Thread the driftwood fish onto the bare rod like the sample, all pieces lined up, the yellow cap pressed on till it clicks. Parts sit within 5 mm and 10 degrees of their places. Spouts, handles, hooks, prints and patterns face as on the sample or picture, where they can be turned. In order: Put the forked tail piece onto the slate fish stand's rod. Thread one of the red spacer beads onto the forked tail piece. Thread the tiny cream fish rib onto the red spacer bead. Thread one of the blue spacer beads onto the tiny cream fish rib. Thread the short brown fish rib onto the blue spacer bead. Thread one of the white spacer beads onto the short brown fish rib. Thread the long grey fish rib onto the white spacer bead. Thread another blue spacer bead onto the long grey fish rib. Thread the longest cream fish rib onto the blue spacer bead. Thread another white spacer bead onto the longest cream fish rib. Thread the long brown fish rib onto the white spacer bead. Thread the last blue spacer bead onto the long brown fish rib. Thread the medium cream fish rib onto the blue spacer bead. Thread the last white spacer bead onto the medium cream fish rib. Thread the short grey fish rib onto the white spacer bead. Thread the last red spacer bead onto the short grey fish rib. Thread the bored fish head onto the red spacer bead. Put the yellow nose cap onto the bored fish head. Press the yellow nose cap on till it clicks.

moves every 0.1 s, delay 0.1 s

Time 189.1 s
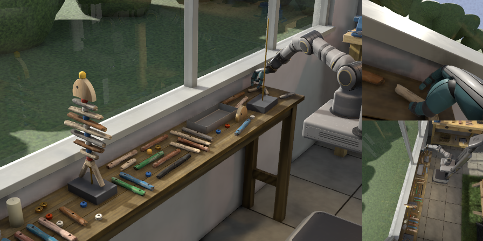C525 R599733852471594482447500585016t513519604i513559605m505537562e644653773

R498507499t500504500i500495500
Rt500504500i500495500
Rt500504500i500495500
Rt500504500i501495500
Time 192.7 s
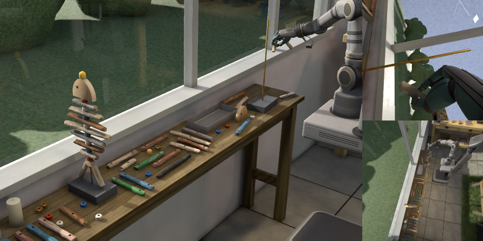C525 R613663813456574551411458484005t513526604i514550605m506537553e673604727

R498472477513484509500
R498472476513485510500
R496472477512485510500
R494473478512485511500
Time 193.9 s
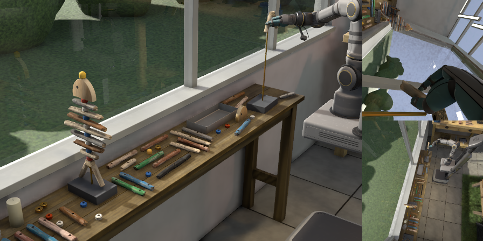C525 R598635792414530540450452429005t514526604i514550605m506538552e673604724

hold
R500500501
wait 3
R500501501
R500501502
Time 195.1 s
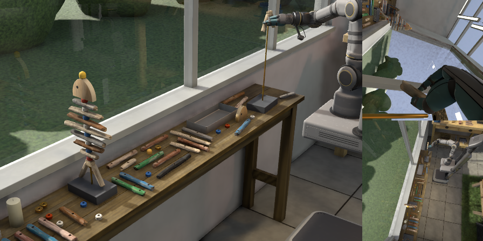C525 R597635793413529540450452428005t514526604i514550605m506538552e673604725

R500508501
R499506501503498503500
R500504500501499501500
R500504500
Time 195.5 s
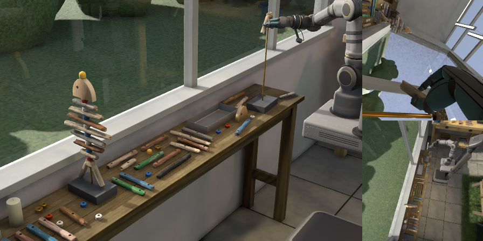C525 R597637793410523538456453424005t514526604i514550605m506538552e671605728

R500505500
R499505501
R499505501
R500504501
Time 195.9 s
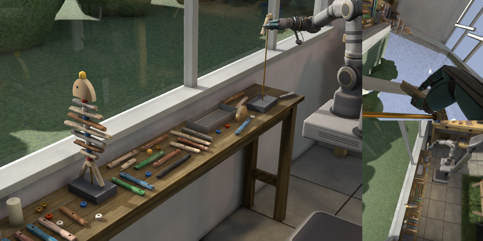C525 R597639793410522538456453423005t514526604i514550605m506538552e670605729

R500503500
hold
hold
hold
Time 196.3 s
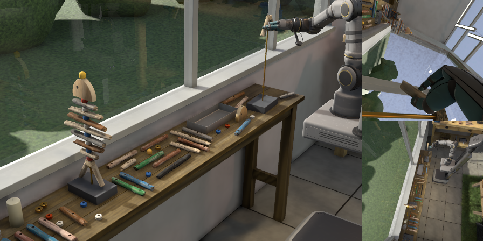C525 R597640793410522538456453423005t514526604i514550605m506538552e670605729

R500508501
R500518501
R500532501
R500542501499500499500
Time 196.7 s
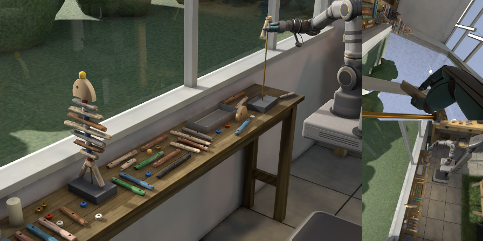C525 R597644793410522538456453423005t514526604i514550605m506538552e669606732

R500552501
R500559500499500498500
R500563500499500498500
R501565500499500498500e482520537
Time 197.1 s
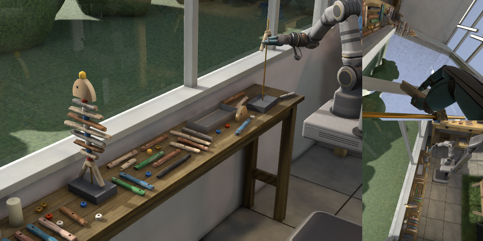C525 R597662793410524537456453424005t514526604i514550605m506538552e662610742

R501565500499500498500
R501565500499500498500
R500564500498500497500
R500563500
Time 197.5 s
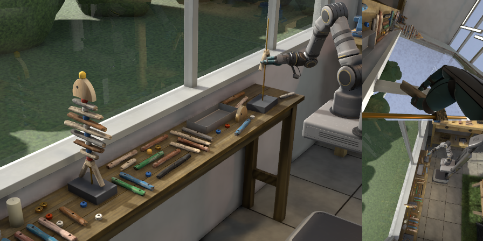C525 R597683792411526537455453424005t514526604i514550605m506538552e658617753

R501559499
R501554499499500498500
R501546500
R500539500t500511497
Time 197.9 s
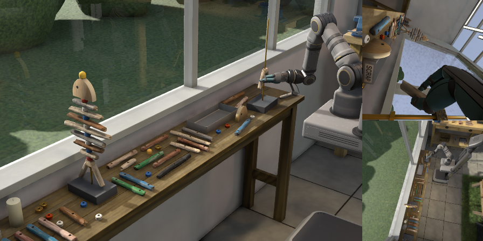C525 R597705792411528537454453425005t514526604i514550605m506538552e652630765

R500530500
R500522500
R500513500
hold
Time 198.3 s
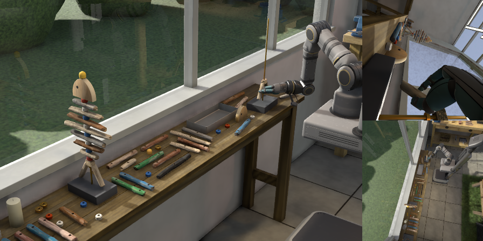C525 R597717792412529536454453425005t514526604i514550605m506538552e650639770

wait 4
R500499500
hold
R500499500
hold
hold
R500501500t500506498i501494498
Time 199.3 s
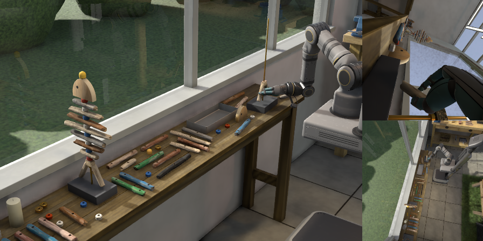C525 R597718792412529537453453425005t514526604i514550605m506538552e649640771

R500502500t500501500i500499500
Rt500499500i500501500
Rt500498500i500502500
Rt500498500i500502500
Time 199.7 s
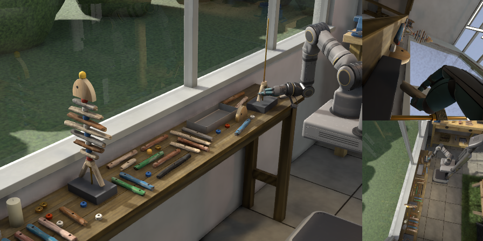C525 R597719792412529537453453425008t514524604i514552605m506538552e649641771

R501499500t500497500i500503500
R509495496t500492500i500509500m500499504
R516491492t499491500i499511500m500498506
R514490484m500498506
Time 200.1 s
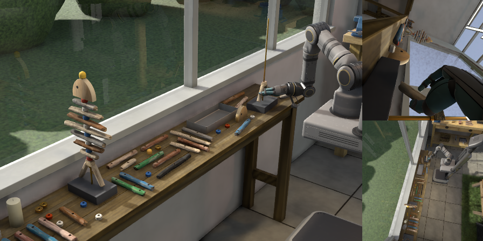C525 R600717791412529537453453425018t513518604i513560605m506537556e650639770

R504490477499501499500m500500505
R484490467496504496500m500501504
R466491461493507492500
R456492460491510489500
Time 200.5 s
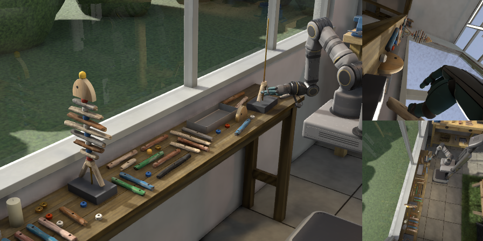C525 R598714782414533539450452428024t513514604i513564605m506536561e650635767

R454493462489512487500
R455494463487513487500
R456495463485513487500
R459497461485513487500
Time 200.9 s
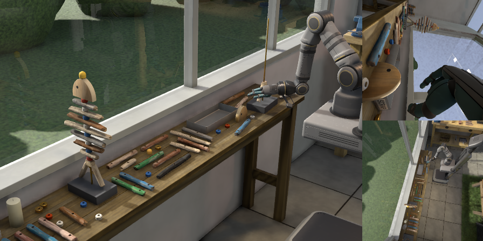C525 R582713769426551544433452443024t513514604i513565605m506537562e646624755

R463498458484513488500
R469499454484513489500
R475501451484513490500
R482503449484513490500
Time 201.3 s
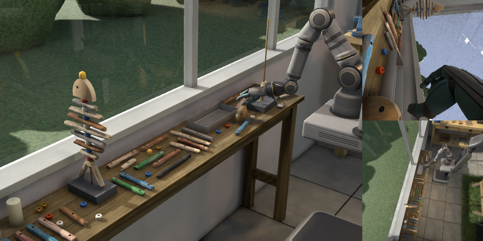C525 R569713754442569543419454465024t513514604i513565605m506537562e644618743

R489505448483513490500
R496505450483513492500
R501506454485512493500
R504505464488510495500
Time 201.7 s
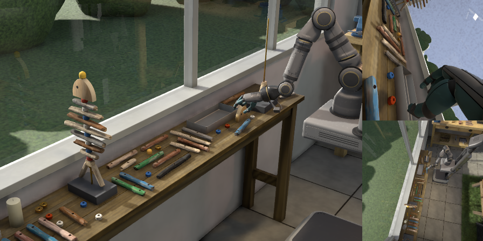C525 R566715733458584534409459490024t513514604i513565605m506537562e641615732

R505505475491507496500
R504503487494504498500
R502501495
hold
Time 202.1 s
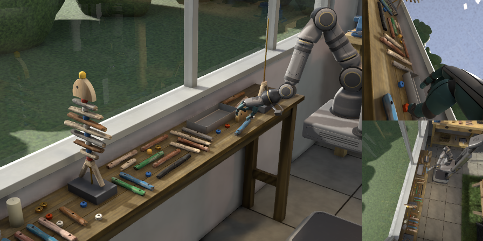C525 R567717726463588529408462499024t513514604i513565605m506537562e641615729

hold
hold
hold
hold
R500500502
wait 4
B501504500
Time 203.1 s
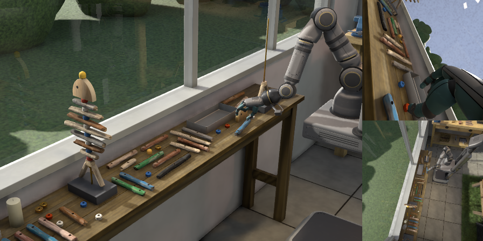C525 R567717726463588529408462499024t513514604i513565605m506537562e641615729

B502510500
B503517500
B504524500
B506532500
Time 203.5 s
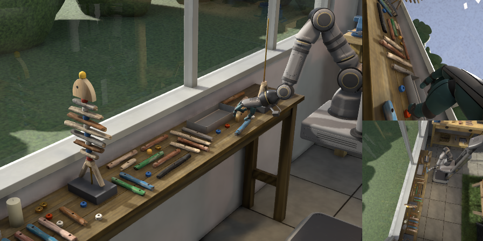C525 R564717723463588529408461499024t513514604i513565605m506537562e638615727

B508538500
R499500500 B509544500
B509549500
B510555500
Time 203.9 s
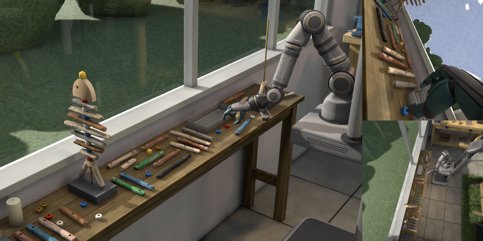C525 R549717709463588529408461499024t513514604i513565605m506537562e622614712

B511560501
B512563501
B513566500
B513569500
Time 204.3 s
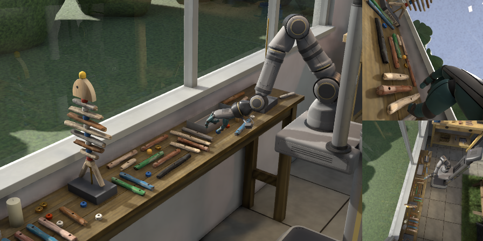C525 R529717691463588529408461499024t513514604i513565605m506537562e602614694

B513571500
B514572500
B514573500
B514572500
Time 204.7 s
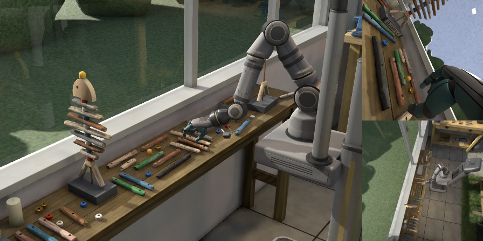C525 R505717670463588529408462499024t513514604i513565605m506537562e579614673

B514571500
B513569500
B512567501
B512563501
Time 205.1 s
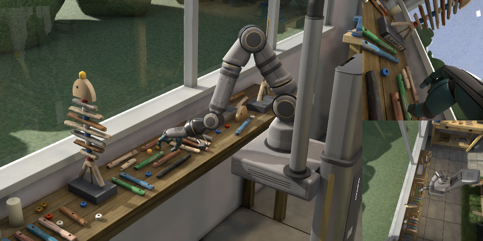C525 R483717650463588529408462499024t513514604i513565605m506537562e556614653

B512559500
B511555500
B509550500
B508544500
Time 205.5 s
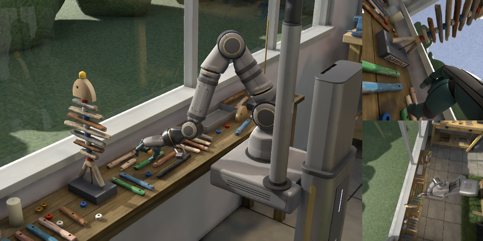C525 R467717635463588529408462499024t513514604i513565605m506537562e542614641

B507538500
B506532500
B505525500
B504518500
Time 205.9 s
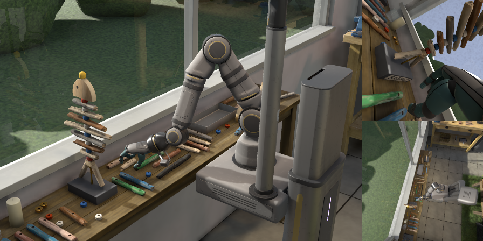C525 R454717624463588529408462499024t513514604i513565605m506537562e528614627

B502510500
hold
hold
hold
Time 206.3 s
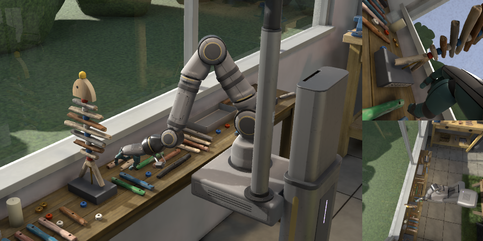C525 R452717622463588529408461499024t513514604i513565605m506537562e526614626

hold
R502502491497502499500
R504503481493505498500
R504506468488509497500
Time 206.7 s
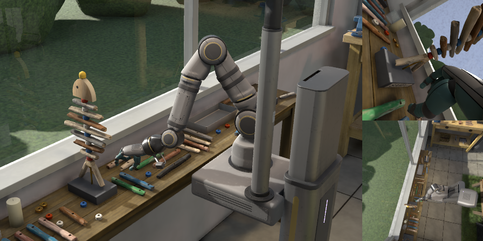C525 R453718620464589527407462502024t513514604i513565605m506537562e525615625

R501508459485511496500
R495509454483512496500
R490509453482513496500
R482509455481513497500
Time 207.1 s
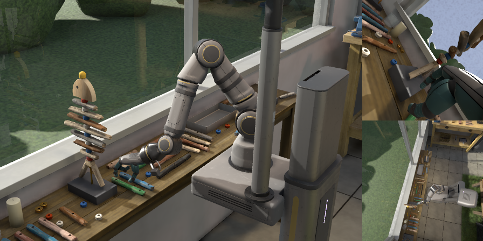C525 R452720606471594516407468520024t513514604i513565605m506537562e522616622

R476508458481513497500
R468507463481513499500
R463506468481514500500
R459506472481514501500
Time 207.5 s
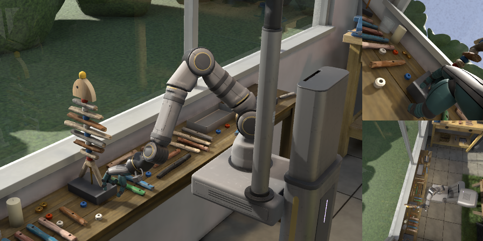C525 R441724589474597496413479544024t513514604i513565605m506537562e512624618

R457505475481513501500
R455504479482513502500
R453504481482513503500e478533498
R450505483482513504500
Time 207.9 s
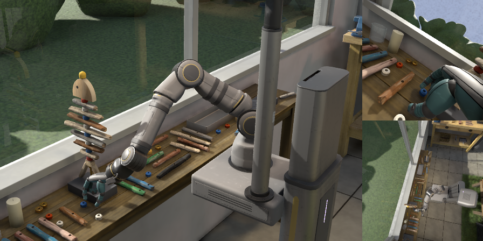C525 R425726580471593479422490562024t513514604i513565605m506537562e504635617

R448506486482513505500
R447508492485511505500
R450509499489508504500
R460509508493505503500
